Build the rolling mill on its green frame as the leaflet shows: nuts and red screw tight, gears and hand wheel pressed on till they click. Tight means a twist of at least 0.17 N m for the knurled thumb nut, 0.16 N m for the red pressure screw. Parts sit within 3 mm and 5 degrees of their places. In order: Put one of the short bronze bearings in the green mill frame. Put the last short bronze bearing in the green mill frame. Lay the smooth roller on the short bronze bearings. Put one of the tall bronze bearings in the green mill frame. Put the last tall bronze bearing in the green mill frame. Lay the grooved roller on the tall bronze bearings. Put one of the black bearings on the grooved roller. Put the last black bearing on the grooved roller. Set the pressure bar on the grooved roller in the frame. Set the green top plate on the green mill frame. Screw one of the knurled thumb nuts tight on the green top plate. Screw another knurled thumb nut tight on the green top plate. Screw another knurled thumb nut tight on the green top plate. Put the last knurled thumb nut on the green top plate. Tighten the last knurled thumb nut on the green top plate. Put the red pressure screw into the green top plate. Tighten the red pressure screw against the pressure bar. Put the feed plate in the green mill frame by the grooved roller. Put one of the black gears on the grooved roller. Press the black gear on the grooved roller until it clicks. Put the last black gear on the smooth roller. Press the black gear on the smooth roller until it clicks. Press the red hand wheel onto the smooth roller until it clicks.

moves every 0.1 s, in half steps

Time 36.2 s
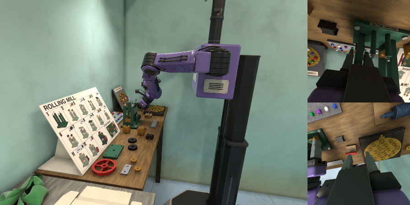C514 R489579582499600500526501597041e561509623 L465596541433573512483500401032e496510465

R457518582500568500503e500508500 L499420498495500483500e482450471
R452520595500578500500 L500416500493500462500e482454466
R448522601500584500500 L500416500490500442500e483466462
R446520603500586500500 L501412502487500430500e487474468
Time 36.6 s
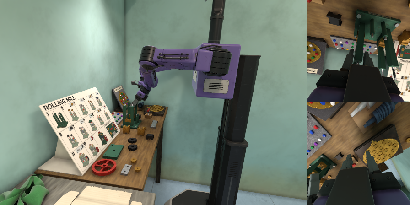C514 R482583597499600500563501578044e560510623 L465583540448585508483499401032e493503460

R445522606500586500500 L502408499488500427500e492482480
R445520606500586500500 L502406495491502435500e495482487
R447522605501586502503 L501410480493500445503e494484481
R446522603501586502500 L495434444495500461500
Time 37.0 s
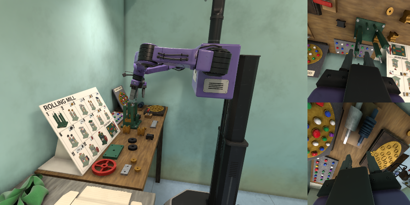C514 R473586613500600499591500541047e556512621 L465569539479598503483500401035e492500456

R446522603501586502500 L489462401496500474500
R446524601500586500500 L482486369497500482500
R450528595500580500500 L479498351497500486503e480492368
R462538571500562500500 L478502347497500488500e488500363
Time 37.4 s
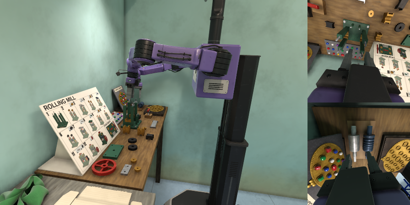C514 R465590629500600499600500497047e547515617 L462566520489599502483500401038e488497441

R475546546503540501500 L478506347497500488500e498502365
R488538524 L479516349497500488500e508508368
L481528350497500488500e514518378
L482544357497500488500e520524389
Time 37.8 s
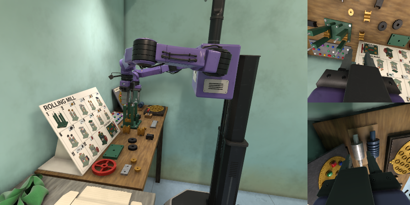C514 R463596633500600500599500485047e542518614 L459569497494600502483501401038e489498420

L483556367497500488503e523532400
Re500502500 L486558389
L491550418497500493500
L494536448
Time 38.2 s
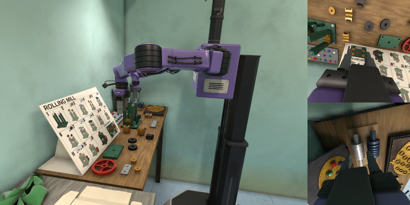C514 R463596633499600500599501485047e542519613 L457577480499600501483501401041e492503406

hold
hold
hold
hold
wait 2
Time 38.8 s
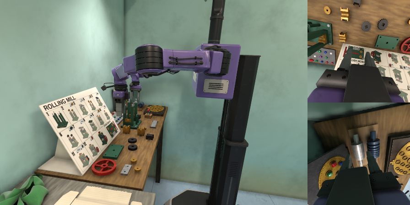C514 R463596633499600500599501485047e542519613 L457578478500600500483500401041e493504405

hold
R499508498
R497516499499500498500
R497524499
R497528499
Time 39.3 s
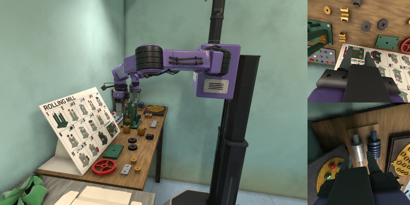C514 R463598633500600500599500485047e541520612 L457578478500600500483500401041e493504405

R499530498
R499530498
R500532500
R500532500
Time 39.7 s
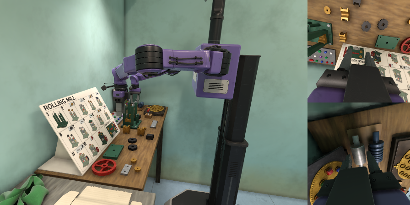C514 R462603633500600500599500485047e539522611 L457578478500600500483500401041e493504405

R500530500
R499526498
R502518499
hold
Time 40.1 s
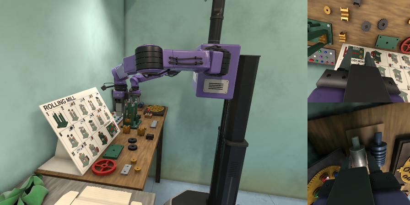C514 R462607633500600500599500485047e538524609 L457578478500600500483500401041e493504405

hold
hold
R500500500500502500482
hold
hold
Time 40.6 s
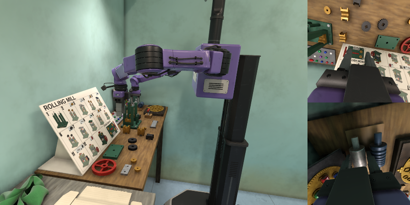C514 R463607633500600500599500484047e538524609 L457578478500600500483500401041e493504405

hold
hold
hold
hold
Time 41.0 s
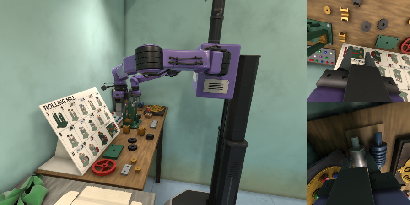C514 R462607633500600500599500484043e538524609 L457578478500600500483500401041e493504405

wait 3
R500484500
R499466498
R500444496500504500500
R501424487500510500500
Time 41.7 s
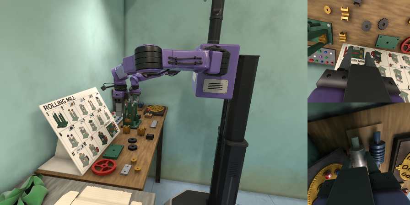C514 R462603633501600500599499483043e539522610 L456579478500600500483500401041e493504405

R503408464500532500500
R502400441500556500500
R499398423500574500500
R499400412498586501500e525476520
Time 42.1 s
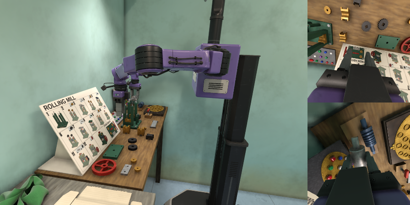C514 R462589625501600500590500456043e543516615 L456578478500600500483500401041e493504405

R502402409498590501500e519478516
R502402407500592500500
R502402407500592500500
R501402405500592500500
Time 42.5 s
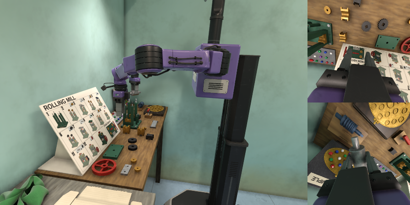C514 R463575611500600500559500419043e546513617 L456579478500600500483500401041e493504405

R501402405500592500500
R503402404500592500500
R501402405500592500500
R501404405500592500500
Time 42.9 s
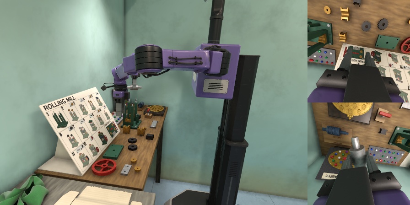C514 R463563598500600500519500402043e545509617 L456579478500600500483500401041e493504405

R502414402500592500500
R501426400500592500500e468496480
R502446396500592500500e468506478
R503466393500590500500
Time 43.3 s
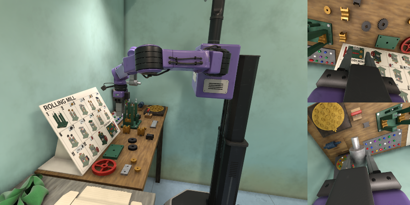C514 R463552583500600500469500405043e540508614 L456579478500600500483500401041e493504405

R503488395500584500500
R502506398500578500500
R503520395500578500500
R502528392500582500500
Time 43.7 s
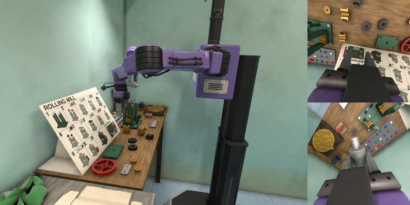C514 R463552567500600500431500427043e534511609 L456578478500600500483500401041e493504405

R503534385500586500500
R504536380500590500500
R503536378500590500500
R504536380500590500500
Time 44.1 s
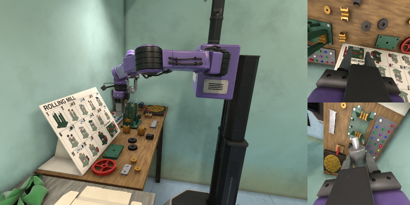C514 R463559547500600500404500473043e527518601 L456579478500600500483500401041e493504405

R503540385500588500500e462558427
R505546393500582500500e471562428
R505558421500560500500e486560443
R505566453e498552462
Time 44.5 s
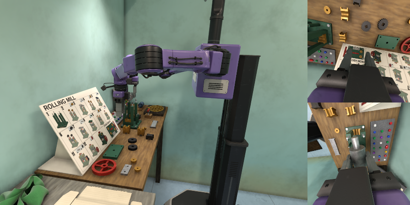C514 R463568531500600500401500513043e522527590 L456579478500600500483500401041e493504405

R503576480498516501500e510548481
R502580495
R502586499
R503588501
